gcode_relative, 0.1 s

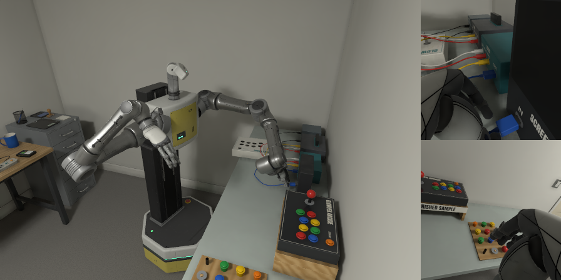R 381 -382 333, 18 18 -97, 94 -33 11, 104, tips 9 -10 133, 25 112 135, 7 113 135, -11 113 131. L 724 137 35, 52 18 -84, 33 -95 -1, 11, tips 16 -31 123, 18 -70 124, 7 -46 80, -11 -44 71. Base. Camera 1080 -1024 904, -53 71 -47, 80 60 -1

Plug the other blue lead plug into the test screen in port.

T2 G91 G1 X0.0 Y0.0 Z0.0 A0.0 B0.0 C0.0 S4.7
T2 M100 (thumb) 0.3 -2.9 0.5
T2 M100 (index) 0.2 2.7 0.6
